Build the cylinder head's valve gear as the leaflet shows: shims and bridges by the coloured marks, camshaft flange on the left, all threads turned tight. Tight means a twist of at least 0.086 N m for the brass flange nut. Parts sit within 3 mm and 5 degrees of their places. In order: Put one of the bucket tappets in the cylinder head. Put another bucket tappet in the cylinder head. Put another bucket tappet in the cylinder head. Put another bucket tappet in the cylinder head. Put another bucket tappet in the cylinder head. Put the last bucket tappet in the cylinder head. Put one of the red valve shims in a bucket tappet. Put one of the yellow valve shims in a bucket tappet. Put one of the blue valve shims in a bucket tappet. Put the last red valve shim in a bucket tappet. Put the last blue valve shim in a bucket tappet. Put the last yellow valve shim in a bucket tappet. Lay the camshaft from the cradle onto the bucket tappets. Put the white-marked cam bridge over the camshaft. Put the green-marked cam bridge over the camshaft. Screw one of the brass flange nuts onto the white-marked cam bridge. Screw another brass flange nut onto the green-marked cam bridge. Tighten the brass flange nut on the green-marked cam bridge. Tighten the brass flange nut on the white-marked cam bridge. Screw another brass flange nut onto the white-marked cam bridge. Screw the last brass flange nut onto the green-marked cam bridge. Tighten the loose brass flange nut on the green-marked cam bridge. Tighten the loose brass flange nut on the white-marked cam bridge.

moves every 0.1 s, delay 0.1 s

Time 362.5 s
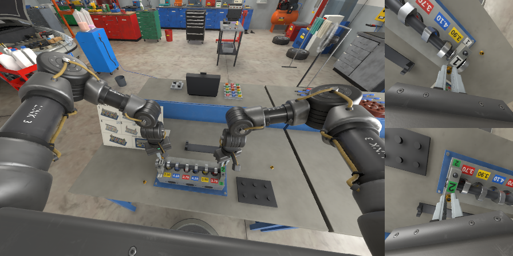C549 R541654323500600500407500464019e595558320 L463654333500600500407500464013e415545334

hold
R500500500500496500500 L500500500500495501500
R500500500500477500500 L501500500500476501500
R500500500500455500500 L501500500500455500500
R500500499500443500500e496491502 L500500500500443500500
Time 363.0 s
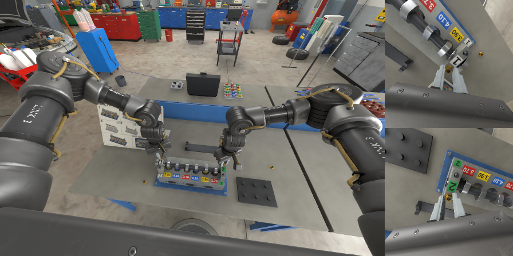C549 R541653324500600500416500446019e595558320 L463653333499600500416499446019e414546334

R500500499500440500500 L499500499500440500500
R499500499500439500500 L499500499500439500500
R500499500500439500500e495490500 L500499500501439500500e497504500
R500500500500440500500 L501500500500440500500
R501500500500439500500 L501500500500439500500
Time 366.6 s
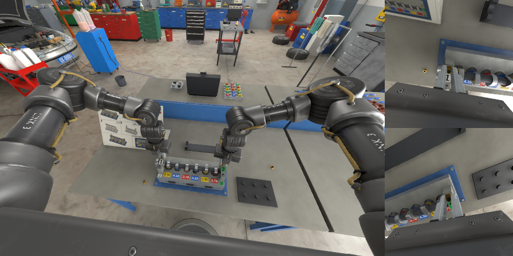C549 R541653323500600500589500454012e594555320 L463653333500600499593500462012e410554333

R500500500500559500500 L500500499500556500500e504493501
R500499500500559500500 L499500499500556500500
R500499500500558500500e502507499 L499500499500556500500
R500499500500559500500 L499500499500556500500
R500499500500559500500e499500500 L499500499500556500500
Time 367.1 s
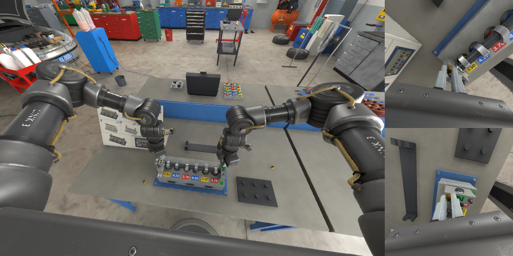C549 R541654323500600500508500400012e595559319 L463654333500600500522500402012e412551334

R500499500500558500500e498494501 L499500499500555500500
R500499500500556500500 L499500499500554500500
R500499500500545500500 L499500499500544500500e505492501
R500499500500532500500 L499500500500532500500
R500499500500518500500 L500500500500518500500
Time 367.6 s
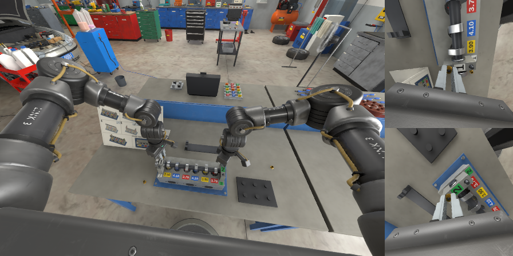C549 R541655323500600500432500427012e595560320 L463654333500600500445500416013e414548334

hold
hold
hold
R500499500500501500511 L500500499500500500511
hold
hold
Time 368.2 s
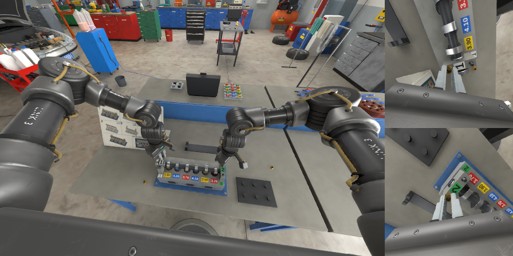C549 R541654324500600500427500431021e596560320 L463654333500600500440500420021e414548334

hold
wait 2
R500495499 L499495500500499500500
R501485500500499500500e500485501 L499486500500497500500
R511479501500494500505e509476498 L497482498500487500505e497491497
R528483503500484500500e524478491 L493485494500473500500e491491496
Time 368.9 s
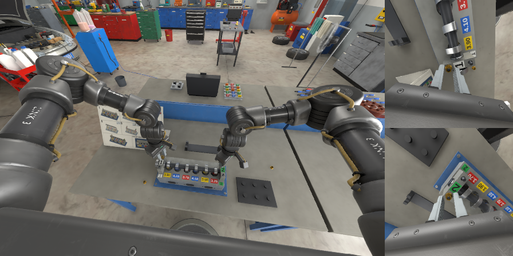C549 R541650324500600500428500431023e597554319 L463650333500600500443500418024e412545333

R542495505500477500500 L490492491500461500500
R550510506500473500500 L489498491500456500500
R552519507500472500500 L489501491500454500500
R551523507500471500500 L488502491500453500500
R550523507500471500500e533507480 L488503490500453500500e487505496
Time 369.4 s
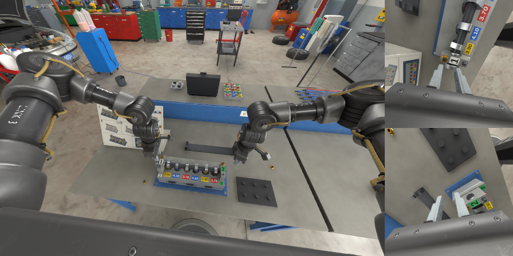C549 R563652326499600500462500408028e616554311 L457647329500600500509500400029e405546331

R551523506500471499500 L487503491500453500500e489503496
R551523506500472500500 L488503490500454500500e489503496
R552523506500471500500 L488503491500453500500e487505495
R552523506500471500500e525513479 L488503490500453500500e487505495
R550522507501471500500e523516479 L488503491499453500500e488504495
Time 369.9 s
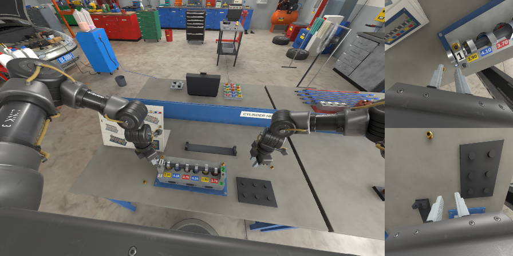C549 R588663330500600499511499401028e630558301 L451649325500600500578500438029e399548329

R549522507501472500500e519515481 L488504491499453500500
R550523506501471500500e517516481 L488506491500453500500
R549522506500472500500e511514487 L488508491500454500500
R546522506500474500500e509516487 L489512491500454500500
R536520505501479499500e505517492 L489518491500455500500
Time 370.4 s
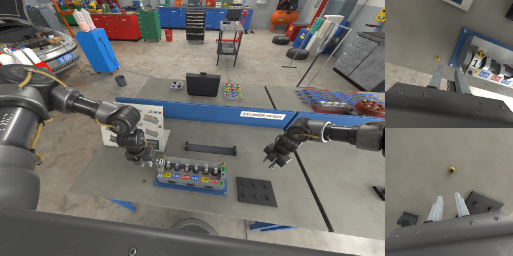C549 R613675333499600499556500417028e637566293 L445652320500600500599500514029e393552326

R523519503501487499500 L489523492500456500500
R510513501501494500500 L488526492500457500500
R503507500500498500500 L488528491500457500500
L488528491500458500500
L489529491500458500500e492523492
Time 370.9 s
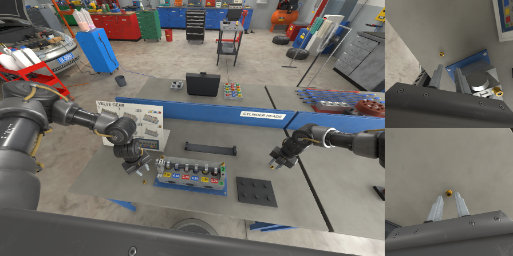C549 R622682334500600499569500427028e637570292 L440664315500600500562500578029e388563323

L490529492500461500500e492521492
L491529493500464500500
L493527495500472500500
L496524497500483500500e494524490
L498517499500493500500e495520491
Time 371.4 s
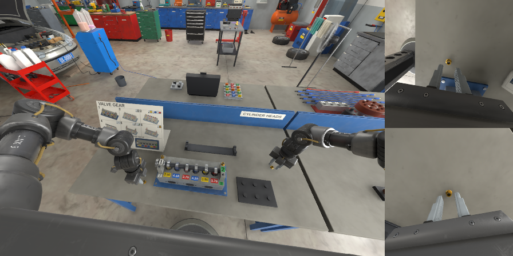C549 R622682334500600500569500427028e637570292 L435679312500600500507500600029e385575319

L499508499500498500500
hold
hold
R501508500 L500507500
R502515500 L500514501
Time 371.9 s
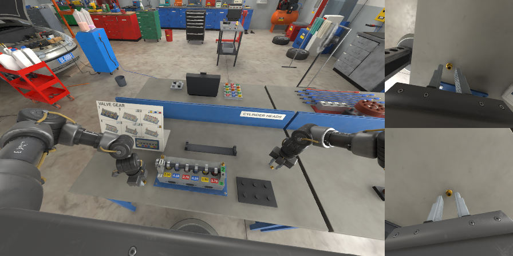C549 R622682334500600500569500427028e636571292 L435682312500600500504500600029e384578317

R501514500 L500513500
R500507500 L501507501
R500502500
R500501499500500500479 L500500500500500500479
hold
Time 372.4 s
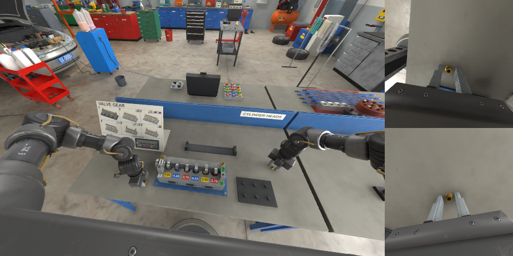C549 R622687334500600499569500427028e635574292 L435686312500600500504500600029e385580317

R500500500 L500500500
hold
hold
hold
R500500500500500500495 L500500500501500500495
hold
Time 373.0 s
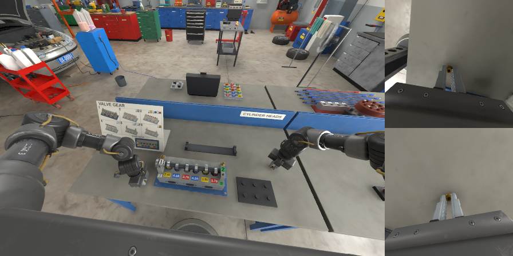C549 R622687334500600499569500427012e635574293 L435686312500600500504500600012e385580317

L500500499500500500500
hold
R500498500 L500499500
R499489499500499500500 L500492500
R496479498500496500500 L501482501
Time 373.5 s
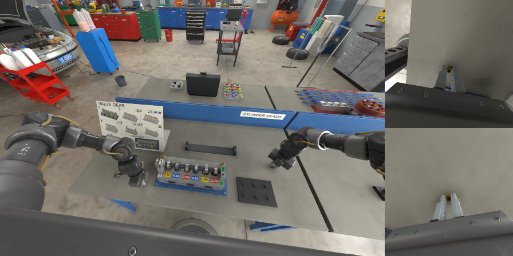C549 R622686334500600499569500427012e636573292 L435686312500600500504500600012e384580317

R486472496500486500500 L507467502500498500500
R475471493500475500500 L514454504500497500500
R467476490500466500500 L521447505500496500500e518464520
R464482489500462500500e498491504 L525447507500495500500
R463485489500461500500e494493508 L530448509499494501500
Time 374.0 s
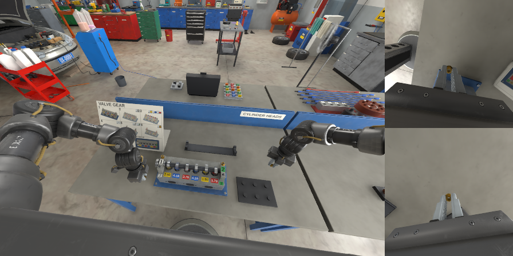C549 R612674331500600500590500457012e638564293 L442666314501600501499499600012e390565324

R463486490500461500500 L533451510499493501500
R462486490499461500500 L536463510499493500500
R462486489499461500500 L537477510500493500500
R461485489500461500500 L529493508500494500500
R462486489500461501500 L517503505500496500500
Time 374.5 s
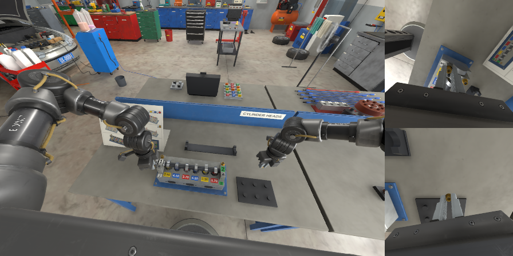C549 R593666326501600500597499524012e631559299 L458647319500600500488500599012e406553332

R462485489499462501500 L507506502
R462485489499462500500e477488519 L502503501
R461485489500461500500e474486521
R462486489500461500500
R462486489500461500500
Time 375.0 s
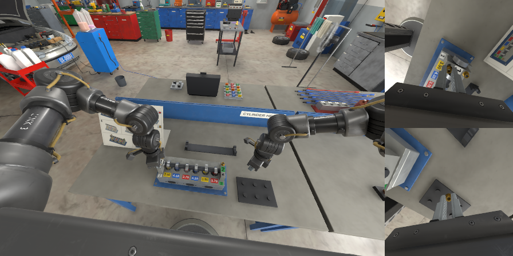C549 R574659320500600500560500580012e620553308 L461649320500600500485500599012e408555333

R463486489500461500500
R463486489499461500500
R462485489499461500500
R462485489500462500500e463486516
R462486489500462500500
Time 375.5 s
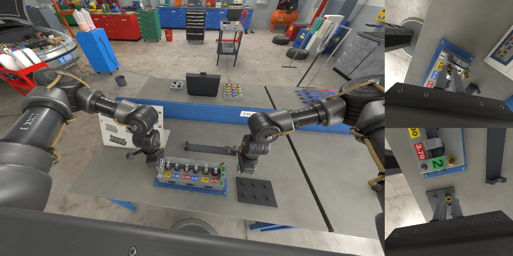C549 R555652315500600500496500600012e603548317 L461649320500600500485500599012e408554333

R464488490500463500500
R468491491499467500500
R477498493500476500500
R486504495500486501500
R494506498500494501500
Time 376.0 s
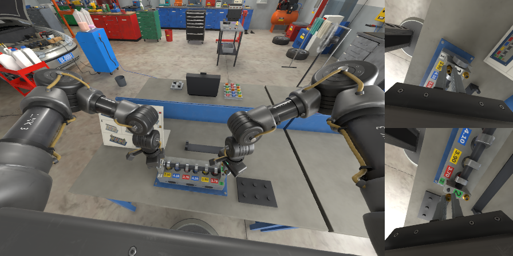C549 R540648311501600501445500584012e589546321 L461649320500600500485500599012e408555333

R499503500
R501500500500500500500
hold
hold
hold
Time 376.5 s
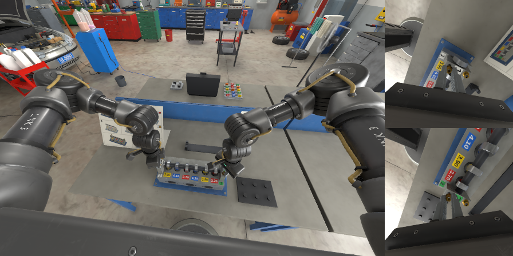C549 R539649310500600500442500582012e589547321 L461649320500600500485500599012e408555333

hold
L500501500
hold
hold
hold
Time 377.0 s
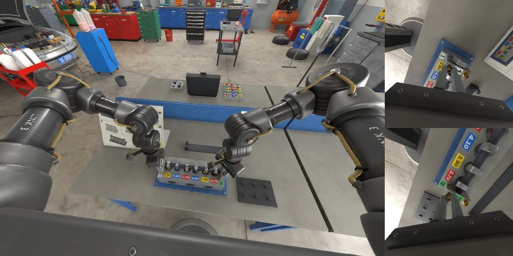C549 R539649310500600500443500582012e589547321 L461650320500600500485500599012e408555333

R500503500 L500502500
R500505500 L500504500
R500507500 L500505500
R500506500 L500504500
R500505500 L500504500
R500504499 L500503500
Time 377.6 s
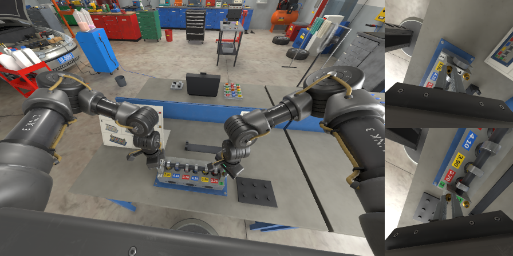C549 R539652310500600500443500582012e589549321 L461652320500600500485500599012e408557333

hold
R500501500500503500500 L500500500500503500500
R500500500499521500500 L500500500500521500500
R500500500500542500500e500502500 L500500500500542500500e500497501
R500500500500554500500 L500500500500553500500
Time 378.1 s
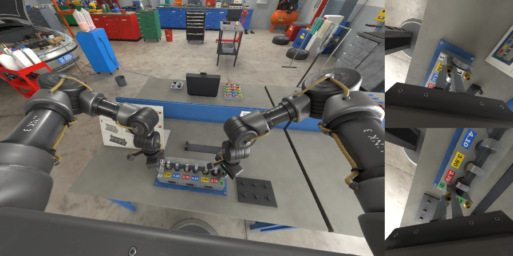C549 R539653310500600500458500591012e589550322 L461652320500600500503500600012e408557333

R500500499500556500500 L500500499500556500500
R500500499500556500500 L500500499500556500500e501497501
R500500499500556500500 L500500499500556500500
R500500499500557500500e500502500 L500500499500556500500
R500500499500557500500 L500500499500556500500
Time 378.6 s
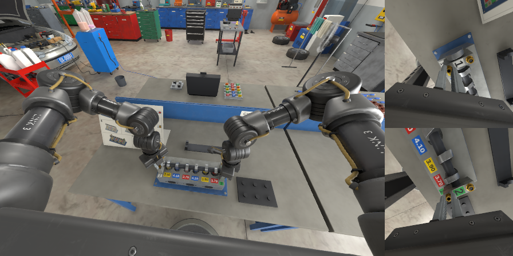C549 R539652310500600500551500586012e590552321 L461652320500600500584500554012e409555333

R499500500500557500500 L500500499500557500500
R499500500500556500500 L499500499500556500500e501497500
R499500500500556500500 L499500499500556500500
R499500500500557500500 L499500499500556500500
R499500500500557500500e502502500 L499500499500556500500
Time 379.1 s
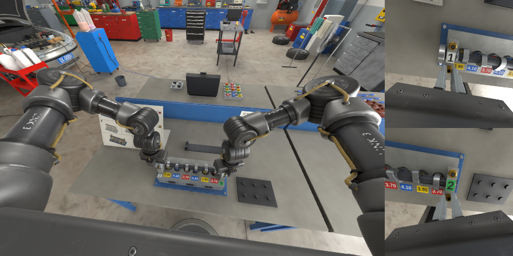C549 R539652310500600500600500505012e591555321 L461652320500600500592500461012e409554333

R499500500500557500500 L499500499500556500500
R499500500500557500500 L499500499500557500500e502496501
R499500500500556500500 L499500499500556500500
R499500500500556500500 L499500499500556501500
R499500500500557500500 L499500499500557501500
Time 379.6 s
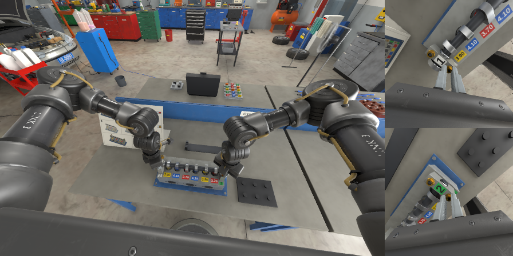C549 R539653310500600500560500420012e592557321 L461652320500600500520500402012e410553333

R499500501500557500500e501503500 L499500499500556500500e501496501
R499500501500556500500 L499499500500556500500
R499500501500557500500e498494501 L499499500500557500500
R500500501500557500500e496491501 L499499500500556501500
R500499501500556500500 L499499500500555501500
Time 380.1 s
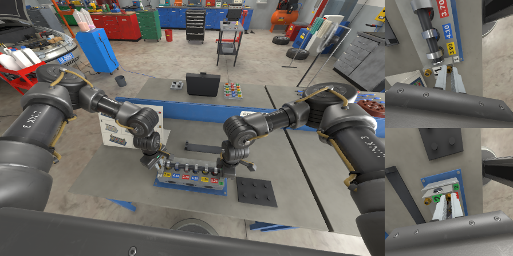C549 R539653310500600500467500405012e591556321 L461652320500600500430501428012e410552334

R500499501500553500500 L499499500500553501500
R500499500500535500500 L499499500500535500500
R500499500500515500500 L499499500500515500500
hold
hold
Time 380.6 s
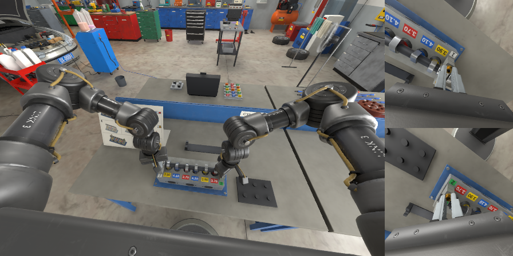C549 R539653310500600500420500441012e592558321 L461652320500600500402500480012e410552333

L500500500500500500500
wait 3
R500499500500500500510 L500500500500500500510
R500499500500500500507 L500500500500500500507
hold
R500500500
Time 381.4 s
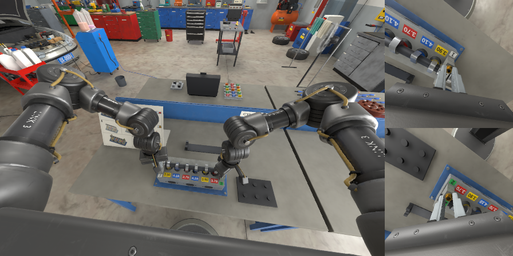C549 R539653310500600500420500441019e592558321 L461653320500600500402500480019e410552334

R500500500500499500500 L500500499500498500500
R500500500500481500500 L499500499500480500500
R500500499500457500500 L499499500500457500500
R500500499500442500500 L500499500500442500500
R500500500500437500500e496493501 L500500500500437500500e501502501
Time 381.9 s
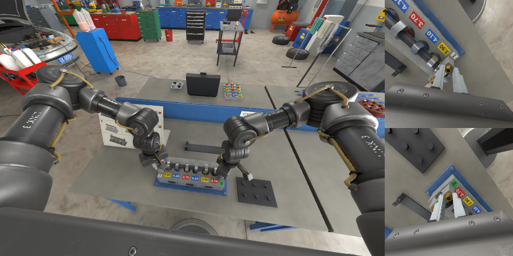C549 R539653310500600500456500410019e592557321 L461652320500600500422500437019e410553333

R500500500500437500500 L500500500500437500500
R500500500500437500500 L500500500500437500500
R500500499500437500500 L500500500500437500500e499502501
R500500500500437500500 L500501500500437500500
R500500500500437500500e496494501 L500500500500437500500
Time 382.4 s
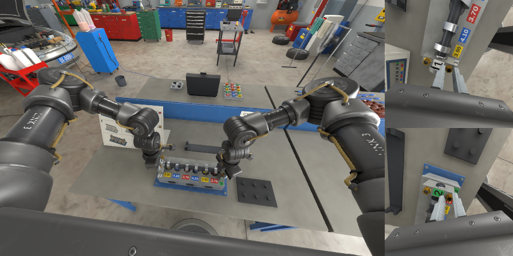C549 R539653310500600500560500420019e591555321 L461653320500600500520500402019e410554333

R500500500500437500500 L500500499500437500500
R500500499500436500500 L500500500500437500500e499501500
R500500499500436500500e495492501 L500500500500436500500
R500500500500437500500 L500500500500437500500
R500500500500438500500 L500500500500437500500
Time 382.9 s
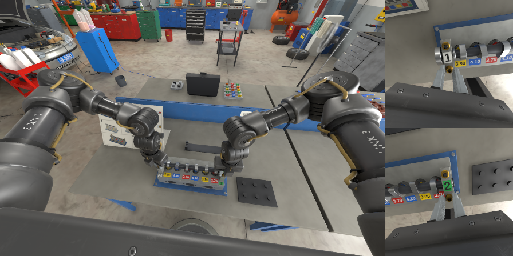C549 R539653310501600500599499516019e589551322 L461653320500600500596500473019e409556333

R500500500500438500500 L500501499500438500500
R500500500500437500500 L500500500500437500500e499500500
R501500500500436500500e496494500 L500500499500437500500
R500500499500437500500 L500500500500437500500
R500499500500437500500 L501499500500437500500
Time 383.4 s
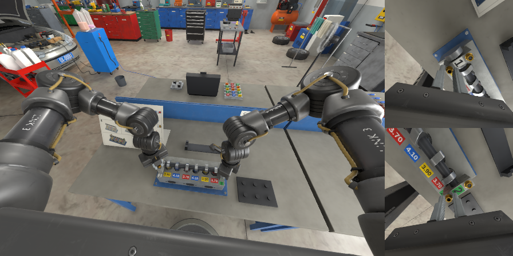C549 R539652310500600501531499595019e587548322 L461652320500600500569500573019e408556333

R500500500499437500500e497492501 L500500500500437500500
R500500500499437500500 L500501500500436500500
R500500500500437500500 L500501500500437500500
R500501499500437500500 L500501499500437500500e501504500
R500499500500438500488 L500499500500439500488
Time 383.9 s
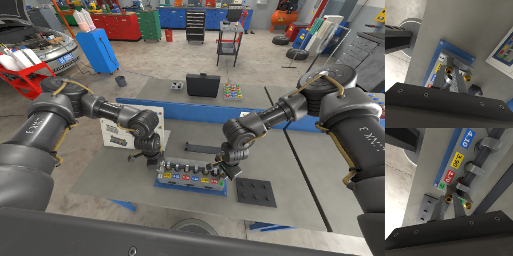C549 R539654310500600500431500572019e586547322 L461654320500600500468500595019e407560332

R500500500500456500500 L500500500500456500500
R500499500500480500500 L500499500500479500500
hold
L500500500
R500500500500500500495
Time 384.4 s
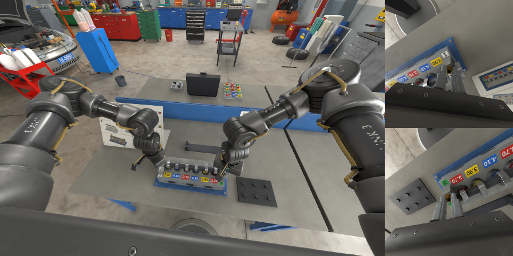C549 R539653310500600500408500540012e585545322 L461653320500600500433500575012e407559332

L500500500500501500495
hold
R500500500500502500500 L500500500500502500500
R500500500500520501500 L500500500500519500500
R500500500500543501500e502501500 L500500500500542500500e501495502
R500500500500558500500 L500500500500558500500
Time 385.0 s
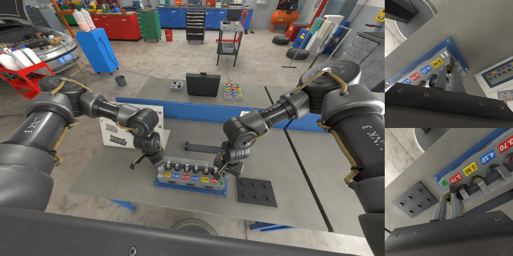C549 R539653310500600500423500563012e586546322 L461653320500600500456500590012e407559333

R500499500500563500500 L500500500500563500500
R500499500500564500500 L500500500500563500500
R500499500500564500500 L500500499500563500500
R500499500500563500500e502504500 L500500499500562500500e504497501
R500499500500563500500 L500500499500563500500
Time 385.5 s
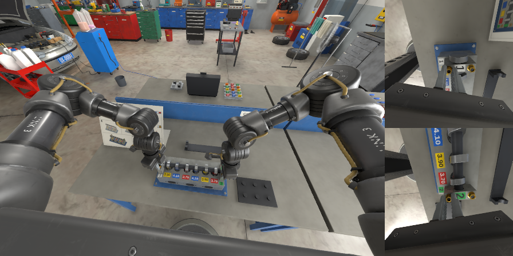C549 R539653310500600500520500598012e588549322 L461653320500600500558500581012e408558332

R500499500500564500500 L500500499500563500500
R500499500500564500500 L500500499500563500500e502496501
R500499500500564499500 L500500499500563500500
R500499500500563499500e501503500 L499500499500563500500
R500499500500564500500 L499500499500563500500
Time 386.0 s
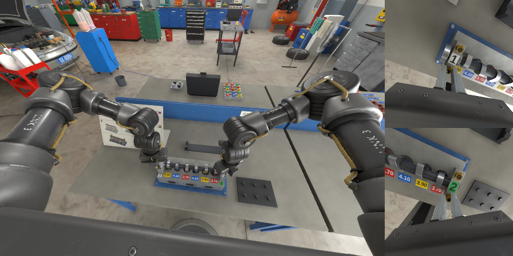C549 R539653310500600499596500527012e589552321 L461653320500600499599500486012e409556333

R500499500501564500500 L499500499500563500500
R500499500500564500500e501503500 L499500499500563500500e502496501
R500499500500563500500 L499500499500563500500
R500499500500564500500 L499499499500563500500
R500499500500564500500 L499499499500563500500
